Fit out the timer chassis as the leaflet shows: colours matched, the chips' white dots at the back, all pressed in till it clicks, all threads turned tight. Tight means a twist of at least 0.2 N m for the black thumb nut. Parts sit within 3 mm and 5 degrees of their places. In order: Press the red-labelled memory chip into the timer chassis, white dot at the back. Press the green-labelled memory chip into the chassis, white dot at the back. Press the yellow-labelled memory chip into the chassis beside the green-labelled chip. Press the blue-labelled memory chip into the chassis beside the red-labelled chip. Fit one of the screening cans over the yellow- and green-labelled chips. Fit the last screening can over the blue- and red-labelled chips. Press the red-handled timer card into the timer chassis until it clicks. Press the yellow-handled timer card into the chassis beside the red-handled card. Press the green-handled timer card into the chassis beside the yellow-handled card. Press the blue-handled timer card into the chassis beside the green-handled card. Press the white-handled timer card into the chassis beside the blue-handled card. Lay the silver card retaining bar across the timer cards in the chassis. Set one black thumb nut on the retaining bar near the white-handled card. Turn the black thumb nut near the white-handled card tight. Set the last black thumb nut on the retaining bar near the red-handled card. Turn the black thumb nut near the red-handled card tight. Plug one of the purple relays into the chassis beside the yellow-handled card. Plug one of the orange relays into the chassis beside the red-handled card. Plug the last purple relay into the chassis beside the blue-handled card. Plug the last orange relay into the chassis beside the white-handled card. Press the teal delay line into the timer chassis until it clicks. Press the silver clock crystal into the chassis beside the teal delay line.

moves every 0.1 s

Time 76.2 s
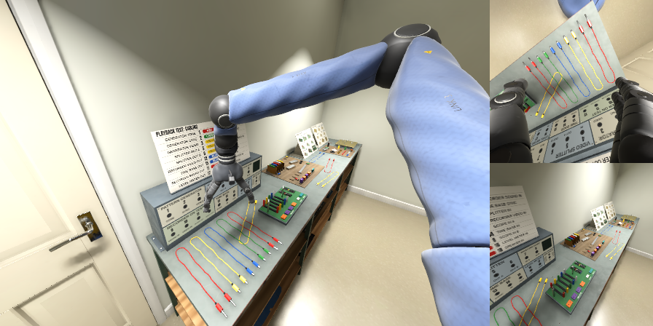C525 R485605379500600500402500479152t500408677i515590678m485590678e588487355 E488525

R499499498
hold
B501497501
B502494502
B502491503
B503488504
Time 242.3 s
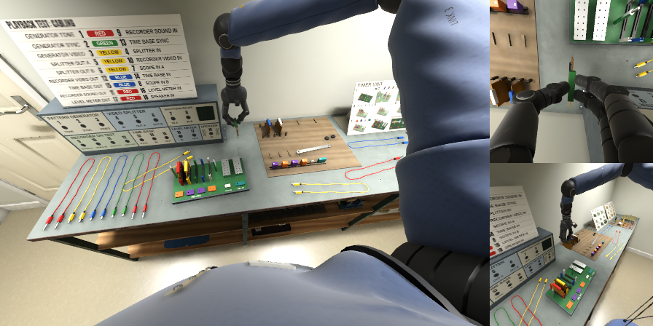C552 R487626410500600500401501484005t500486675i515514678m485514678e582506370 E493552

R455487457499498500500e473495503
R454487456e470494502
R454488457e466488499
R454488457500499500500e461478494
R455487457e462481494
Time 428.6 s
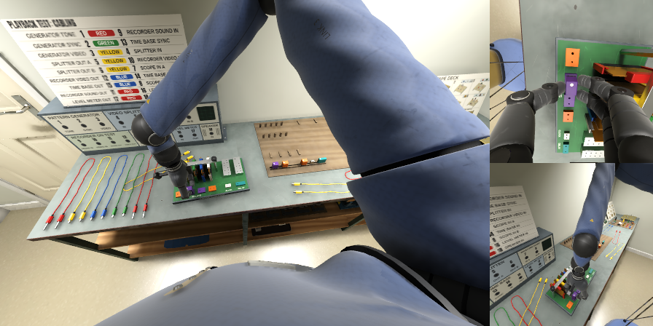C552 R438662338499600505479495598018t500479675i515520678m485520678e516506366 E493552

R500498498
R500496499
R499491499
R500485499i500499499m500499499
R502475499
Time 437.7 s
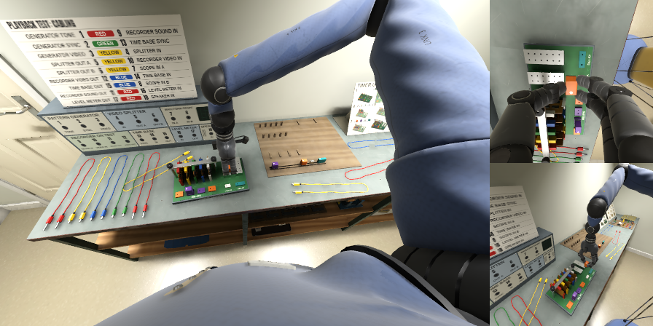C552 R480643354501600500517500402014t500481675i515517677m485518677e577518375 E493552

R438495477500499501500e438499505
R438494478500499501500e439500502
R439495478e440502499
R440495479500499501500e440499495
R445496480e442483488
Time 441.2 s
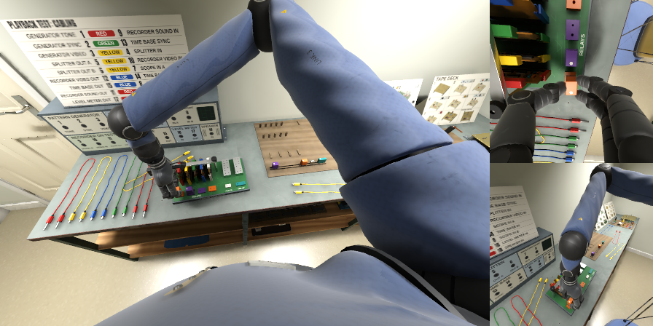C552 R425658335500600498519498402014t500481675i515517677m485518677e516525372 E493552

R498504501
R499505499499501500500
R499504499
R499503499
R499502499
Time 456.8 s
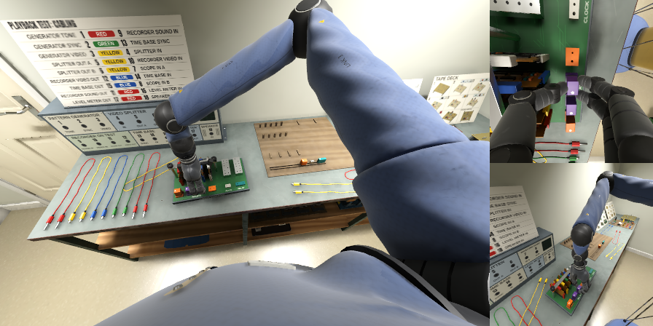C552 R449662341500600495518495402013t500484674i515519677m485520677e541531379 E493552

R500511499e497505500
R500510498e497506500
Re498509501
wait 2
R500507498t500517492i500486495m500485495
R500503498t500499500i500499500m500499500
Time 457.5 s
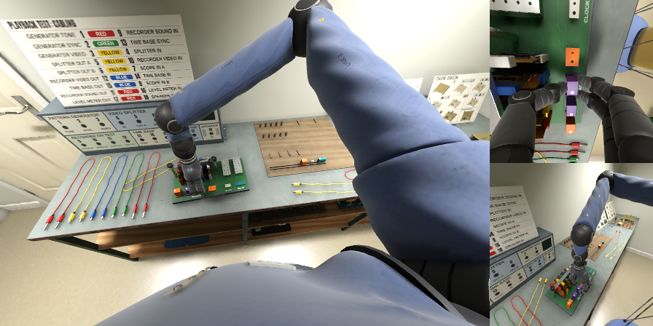C552 R449662341500600494518494402015t500482674i515519677m485520677e541530378 E493552

R499501498t500499500i500501500m500501500
R499500499t500499500i500502500m500502500
R500499499
R500497499
R500491498
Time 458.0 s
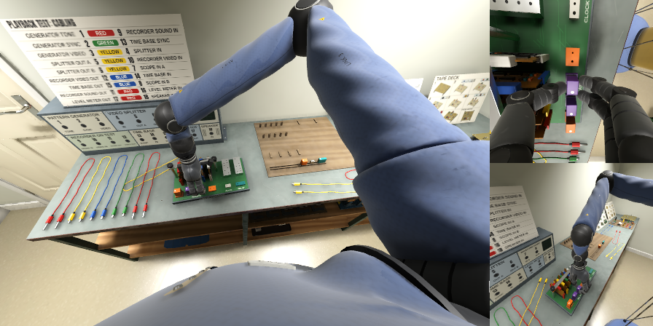C552 R449662341501600494518494402019t500480675i515522677m485522677e541530378 E493552

R500485498m500499500
R502476500
R506470501500501500500t500498500m500501500
R516472505501505499500t500496501i500502501m500502501
R528480508501510499500t500495502m500503501
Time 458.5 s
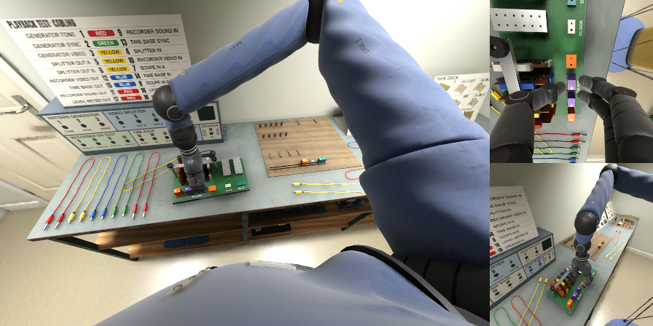C552 R454649343501600496513496401022t500478675i515523677m485523678e547522377 E493552

R537488511501517499500t500496502i500502501e543493501
R543494513501525499500t500497501i500502501e548498500
R543498513501530499500e547503499
R541500512501532499500i500501500e547506498
R539499512502533499500t500499500
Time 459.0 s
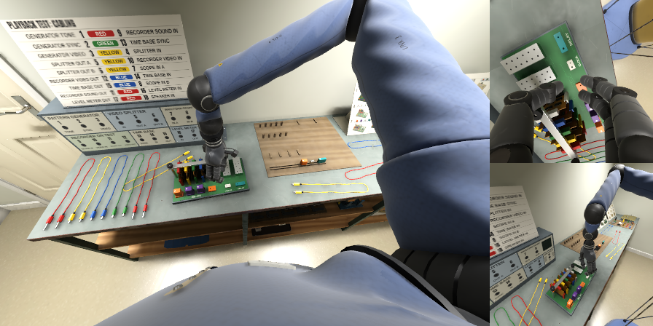C552 R476647349500600497466497406028t500474677i515525678m485524678e570521376 E493552

R540499512502533498500
R540499512501533499500
R540499511501533499500e547506492
R540499512501533499500e544498489
R540498512502533499500e539485486
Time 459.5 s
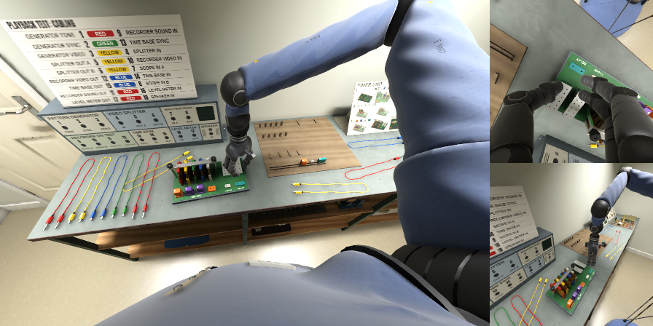C552 R497647356500600499418499442029t500474677i515525678m485524678e593522372 E493552

R540498512501533500500e540485483
R540498512501533500500e543494483
R540499512500533500500e544505483
R540498512500533499500e544507483
R540499512500533499500e542507482
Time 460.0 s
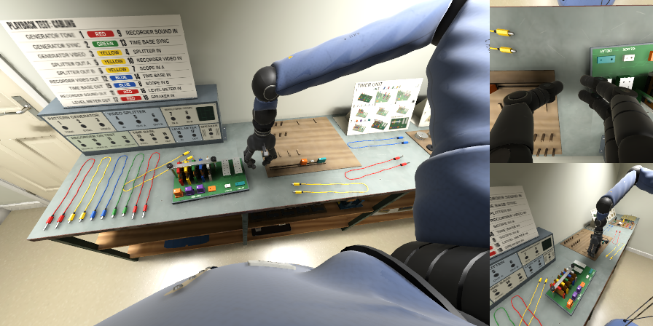C552 R516647363500600500400500493029t500474677i515525678m485524678e616519364 E493552

R539499512500533499500e543506480
R539498512500533500500e544508477
R539498512500533500500e540509477
R540498512500533499500e538508477
R540499512500533499500e537508476
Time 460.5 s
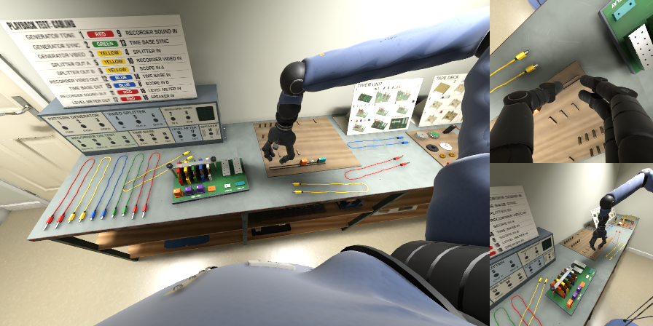C552 R537647370500600500414500551029t500474677i515525678m485524678e636523352 E493552

R540499512501533499500e536508475
R540498513501533499500e533508475
R539498512500533500500e532508474
R539498512500532500500
R541499513501529499500
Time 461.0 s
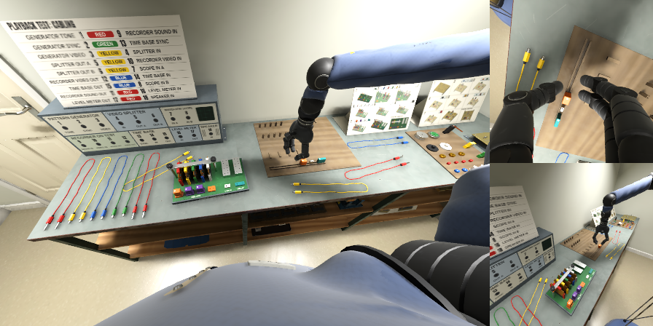C552 R560647377499600500463500593029t500474677i515525678m485524678e653526339 E493552

R541501512501525499500
R536506511500518499500e522509479
R530512509500511499500e517509484
R520516506500505499500e509511492
R510518502e505511497
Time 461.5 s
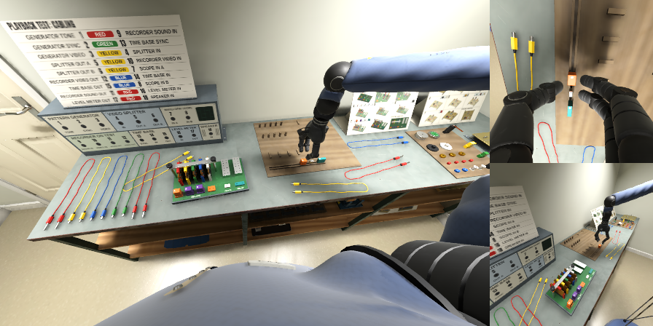C552 R576653383500600499486501599029t500474677i515525678m485524678e663531330 E493552

R503514500501500500500
R500510499
R499505499
R499502499
hold
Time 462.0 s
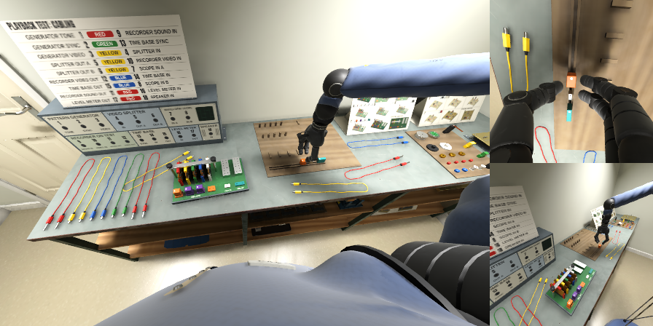C552 R577657383500600500486500599029t500474677i515525678m485524678e663534330 E493552

hold
hold
hold
R499499499
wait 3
R499502499
R500507499
R500512500
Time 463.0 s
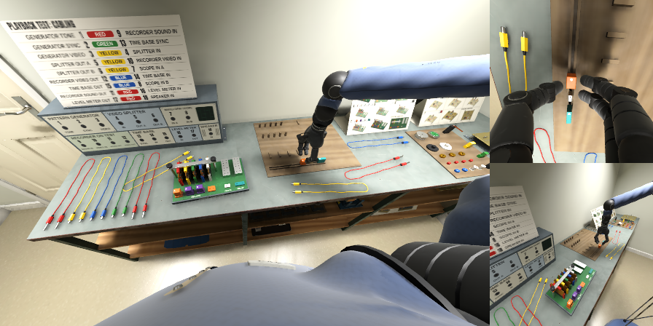C552 R577659383500600500486500599029t500474677i515525678m485524678e663535330 E493552

R500514500
R500513499
R500510499
R499507498
R499504499
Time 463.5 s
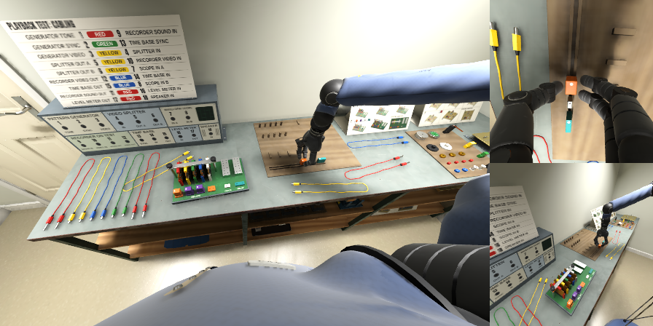C552 R577666383500600500486500599029t500474677i515525678m485524678e662538331 E493552

hold
R499499499
Rt500504500i500496500m500496500
Rt500505500i500495500m500495500
Rt500505500m500495500
Rt500505500i500495500m500495500
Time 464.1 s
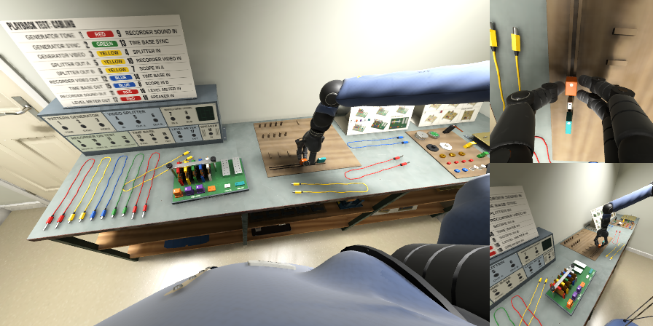C552 R577666383500600500486500599020t500478677i515521678m485520678e662538331 E493552

Rt500505500i500495500m500495500
Rt500501500i500499500m500499500
Rt500515494i500490496m500489496
Rt500528485i500479490m500478490
Rt500537478i500471486m500470485
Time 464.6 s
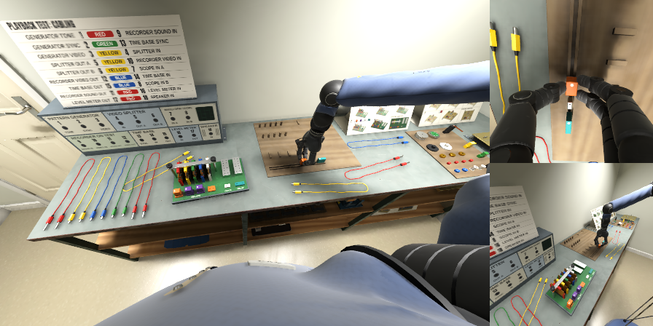C552 R577666383500600500486500599014t500481676i515519678m485518678e662538331 E493552

Rt500535480
Ri500471486
hold
Rm500470486
R499497499
R499492499e500495499
R498485499
R491478497500498500500
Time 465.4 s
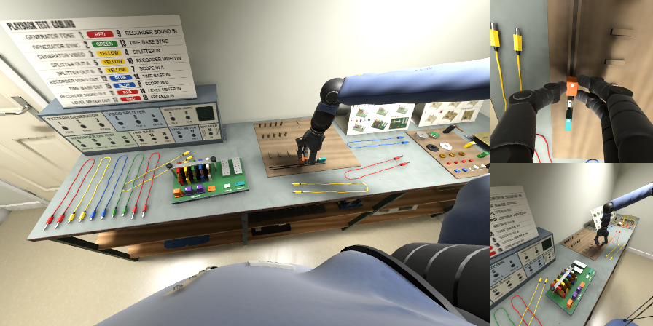C552 R577664383500600500486500599014t500482675i515519678m485518678e662536331 E493552

R483475493500495500500
R476479491500487499500
R474485490500480499500
R473490491499473500500e485491514
R475492492499469500500e486491513
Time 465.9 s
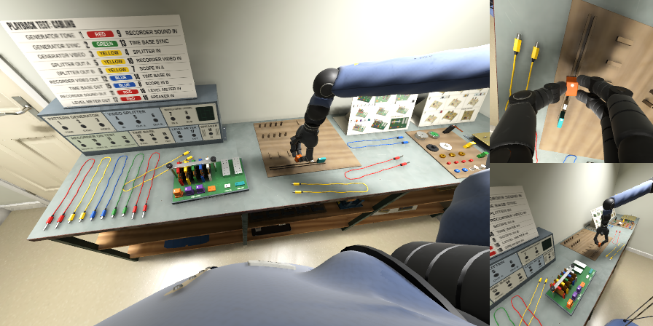C552 R566655379500600500459500591014t500482675i515519678m485518678e657531336 E493552

R478494492500468500500e488494511
R480495491500467500500e490495509
R481495492500467500500e490496509
R481496493499467500500e489497510
R481497493499467500500e488496510
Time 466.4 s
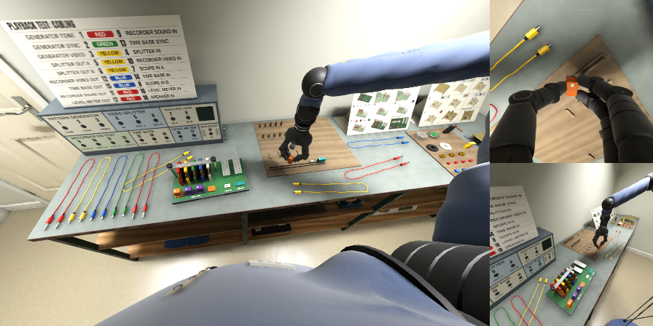C552 R556653376500600500415500553014t500482675i515519678m485518678e650528342 E493552

R481498493500467500500e489495509
R481497493500467500500e489496509
R481496493500467500500e489496509
R481497492500467500500e488495509
R480497492500466500500e486496510
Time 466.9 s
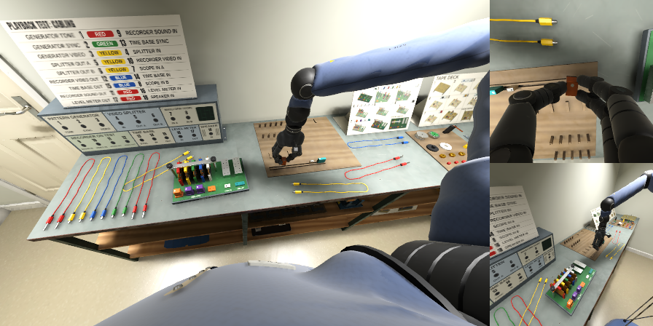C552 R546652372500600500400500495014t500482675i515519678m485518678e642524348 E493552

R481497493500466500500e485498510
R481497493500467500500e487497509
R481498493500467501500e486496508
R481497493500467500500
R481497493500467500500
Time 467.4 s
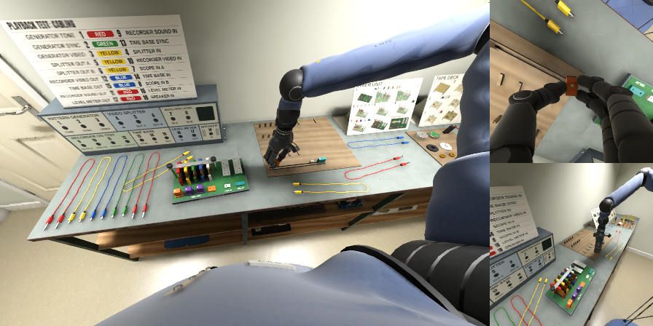C552 R537652369500600500421500439014t500482675i515519678m485518678e633521354 E493552

R480497493500467500500
R481498493500467500500e486495508
R481497492500466500500e483494508
R481497492500467500500e484495508
R481497493500467500500e484497508
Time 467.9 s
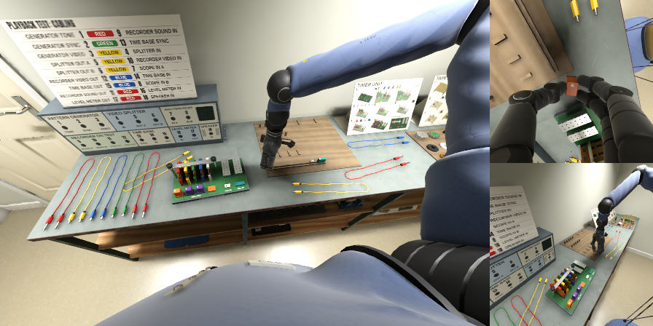C552 R527651366500600500470500404014t500482675i515519678m485518678e624518359 E493552

R481497493500467500500e483498508
R481497493499466500500e484496507
R481497493499467500500e483496507
R481498493500467500500e483496507
R481498492500467500500e483497507
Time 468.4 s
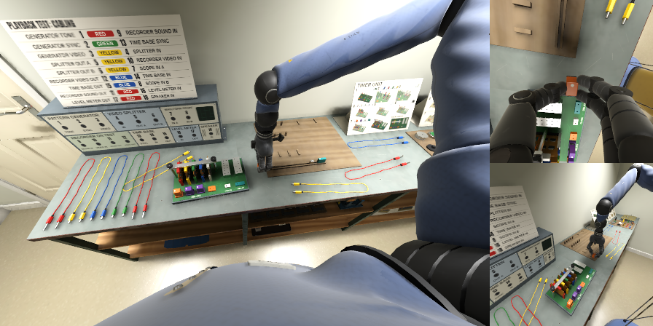C552 R518650363500600500530500405014t500482675i515519678m485518678e613515363 E493552

R481497492500467501500e483496505
R481497493500467501500
R481497493500467500500
R481497493500467500500t500534482i500470486m500469485
R480497493500466500500
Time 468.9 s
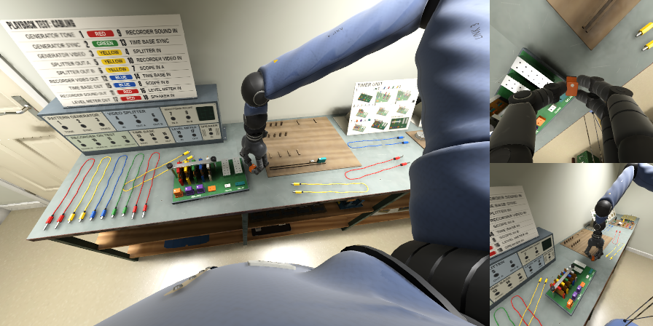C552 R508649359500600500579500438014t500482675i515519678m485518678e603512367 E493552

R481497493500467500500e481494505
R481497493500467500500e480492504
R481497493500467500500
R481498492500466500500
R481497492500466501500
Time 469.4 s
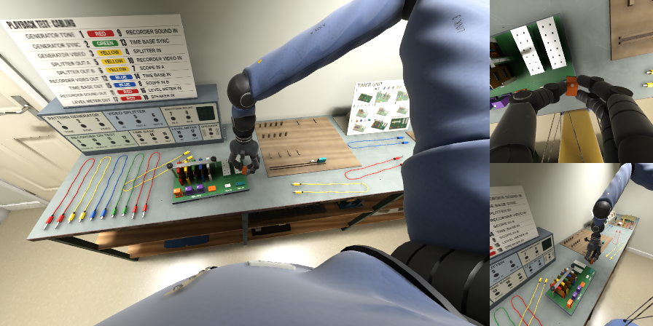C552 R499649356500600500600500494014t500482676i515519678m485518678e591509369 E493552

R481497493500466501500e480495502
R481498493500467500500
R480497493500467500500
R480498492500467500500
R481497493500467500500
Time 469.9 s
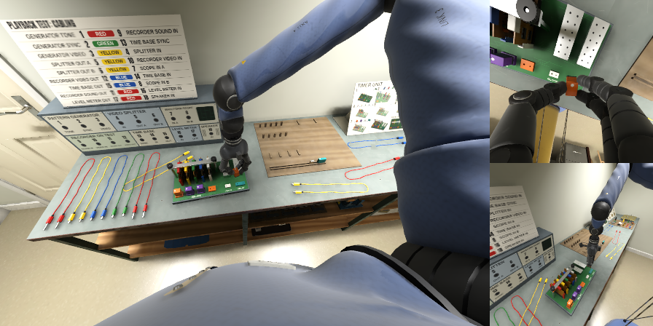C552 R489648353500600500585500553014t500482676i515519678m485518678e580506371 E493552

R481498493500467500500e479494501
R481498493500467500500
R481498493500467500500
R481498493500467500500
R480498492500467500500
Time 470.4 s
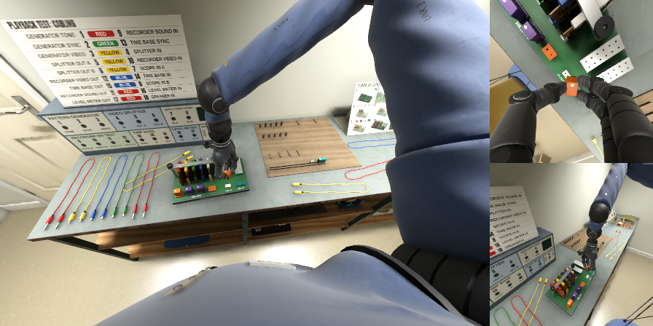C552 R480648350500600500540500592014t500482676i515519678m485518678e568503371 E493552

R479499492500467500500e477495499
R478500492500470500500e475495499
R476502491500473500500e474498500
R474505490500478500500e472503501
R473508490500483500500
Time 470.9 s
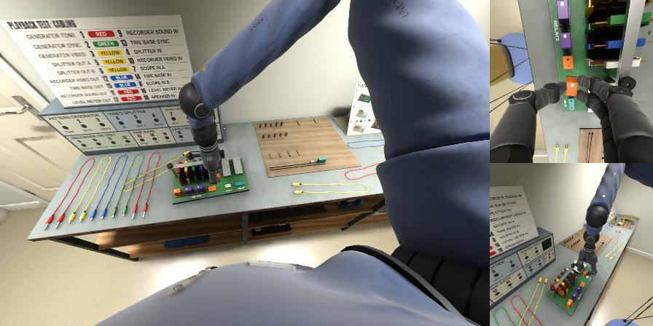C552 R469649346500600500493500600014t500482676i515519678m485518678e553501371 E493552

R478512491500490500500
R485514494500496501500
R493514497
R498510498
R499506499500500500500
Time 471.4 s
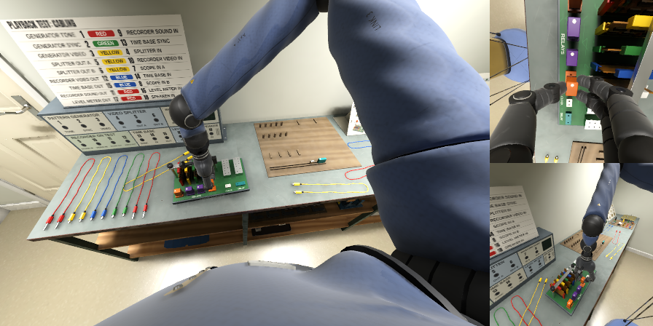C552 R462656343500600500480500598014t500482676i515519678m485518678e545506372 E493552

R499502499
hold
hold
R499499499
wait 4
Rt500533483i500469485
hold
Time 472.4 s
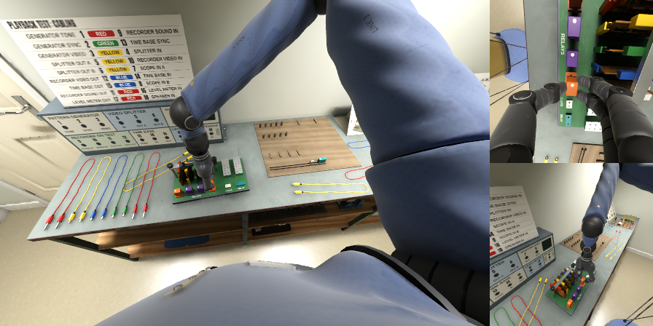C552 R461657343500600500480500598014t500482676i515518678m485518678e545507373 E493552

hold
R499501498502498500500
R499504497504497501500
R499505497504497501500
R500505497503498500500
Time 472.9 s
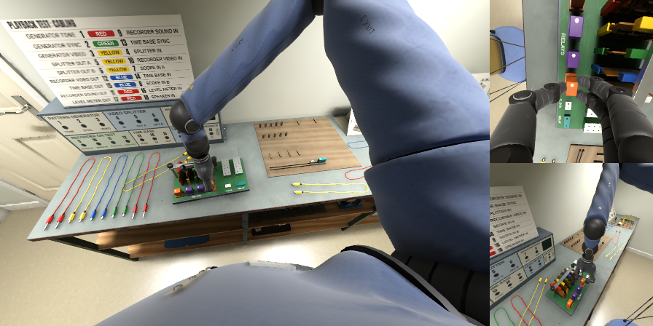C552 R461658343499600504477496597014t500482676i515518678m485518678e543508373 E493552

R500505498502499500500
R499506498
R499504499
R499503499
R500502499
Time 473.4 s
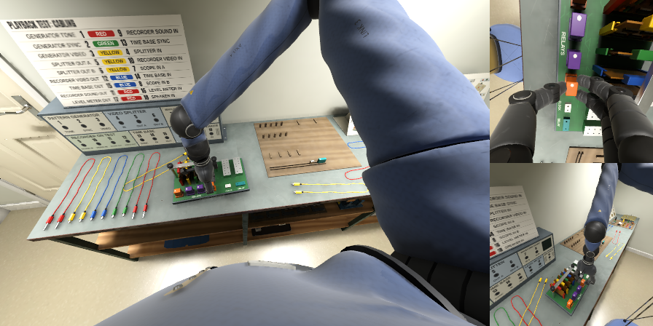C552 R461661343499600505476494597014t500482676i515518678m485518678e541509373 E493552

R501502499
R502502499
R502502500
R501502499
R499504499
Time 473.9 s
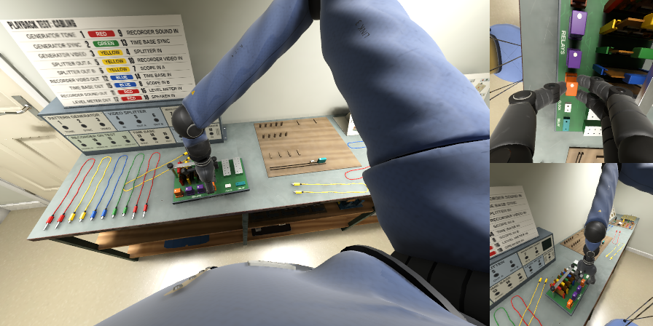C552 R462661343498600505476494597014t500482676i515518677m485518678e542510373 E493552

R499507499
R499509499
R499509499t500535480i500471487m500471486
hold
R500508499
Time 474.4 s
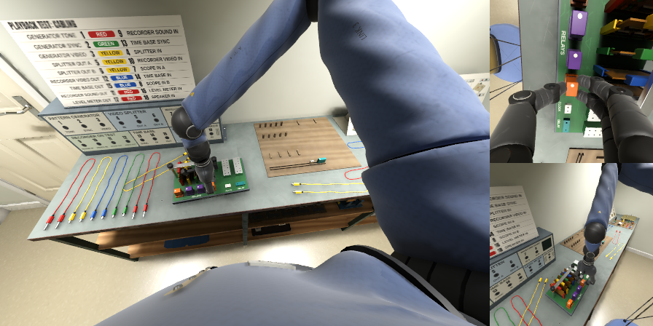C552 R461662343498600506476494597014t500482675i515519677m485518678e541510374 E493552

hold
hold
R500509499
R500511499
R500512499
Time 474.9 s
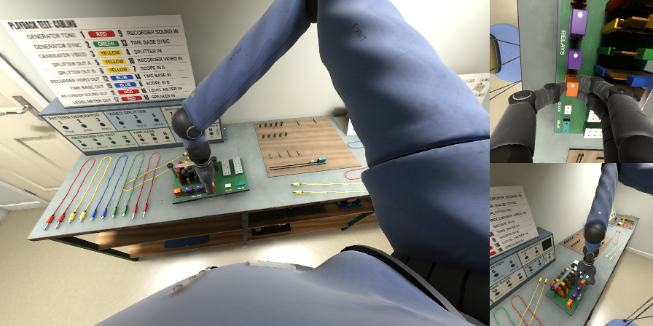C552 R461663343498600505476494597013t500483675i515519677m485518677e541511374 E493552

R500510499
hold
hold
R499507499t500518492i500485494m500484494
R499503499t500500501i500499500m500499500e499501500
R500502499t500499500i500501500m500501500
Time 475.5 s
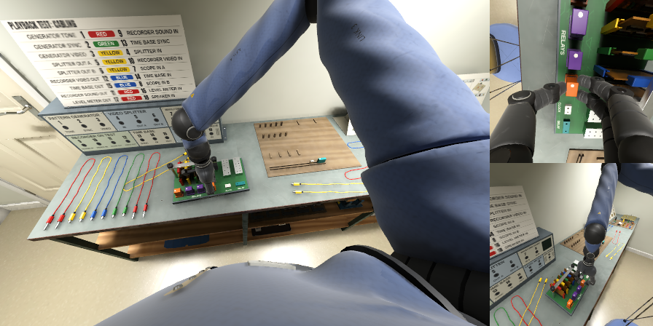C552 R461663343498600506476494597015t500481675i515519677m485519678e541511374 E493552

R500500499t500499500i500501500m500501500
Rm500501500
R500497499
R500492498t500501499
R500485499
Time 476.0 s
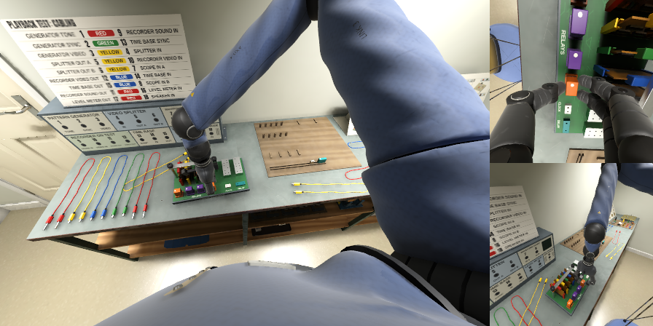C552 R462662343499600505476494597019t500479675i515521678m485521678e541509373 E493552

R501478500
R506474501500501500500t500498501i500500501m500501500
R517476504500503500500t500497502
R530481508499507500500
R540486512498516500500e550491498
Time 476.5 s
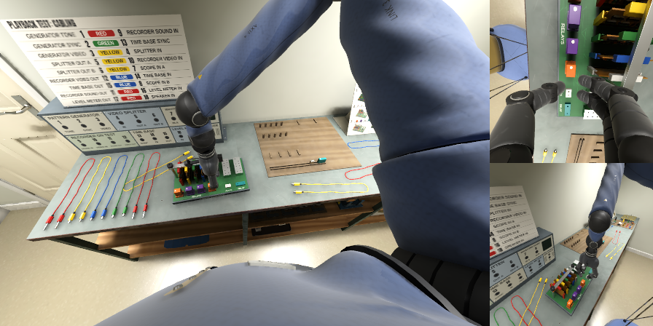C552 R469650345498600505481495598022t500477676i515522679m485522678e553501371 E493552

R546491514498524500500e555496498
R545495513498528500500i500500499e554501498
R542497512499531500500e551504497
R540498512499532500500e549505495
R540499512499532500500e550507494
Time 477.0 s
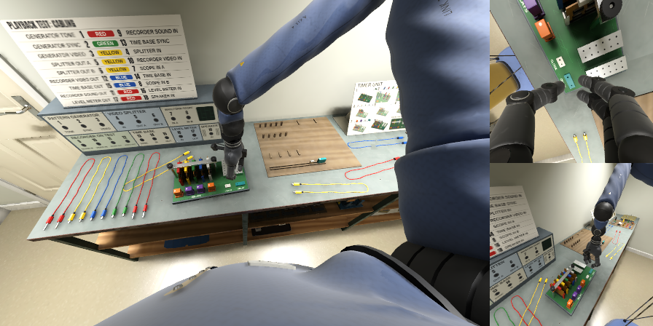C552 R490648351499600503526498597022t500477677i515521678m485522678e580501369 E493552

R541499512499532500500e550507492
R541499512499532500500e549508490
R541499511499532499500e547507488
R541499512499532499500e546507486
R541499512499532499500e546506484
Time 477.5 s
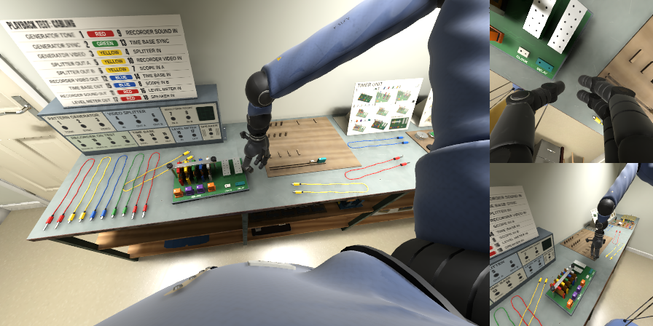C552 R514648359500600500578500562022t500477677i515521678m485522678e605503363 E493552

R540499512500532500500e551518484
R540499511500532500500e555528483
R541500512500532499500e552524481
R541499512500532499500e542515479
R540499511501532499500e540509477
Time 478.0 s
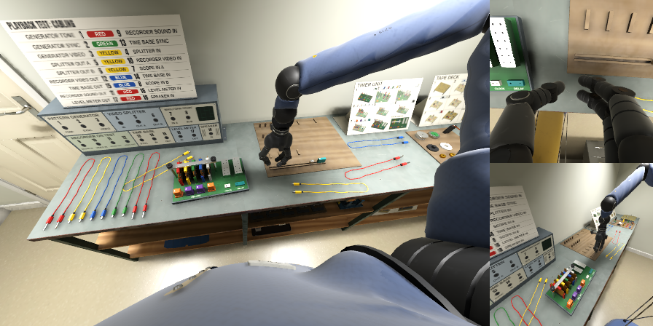C552 R535648366499600499600501508022t500477677i515521678m485522678e630512353 E493552

R540498511501532499500e540508475
R540499512500532499500e538510475
R541499512500532499500e537510474
R541499512500532499500e534510474
R540498512501532499500e532510474
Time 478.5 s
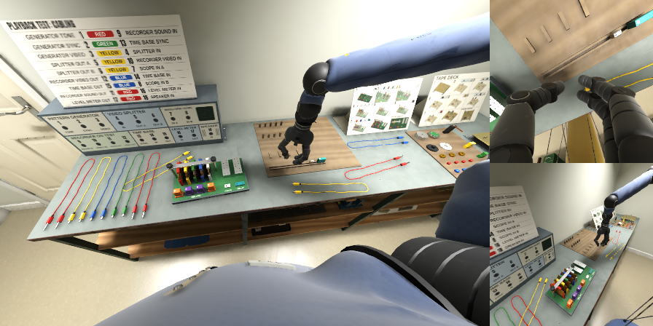C552 R557648372499600500587500452022t500477677i515521678m485522678e649517339 E493552

R540498512501532499500e530511474
R541498511500531499500e528511474
R540499511500531500500e526511474
R540499512500532499500
R541500512500531499500
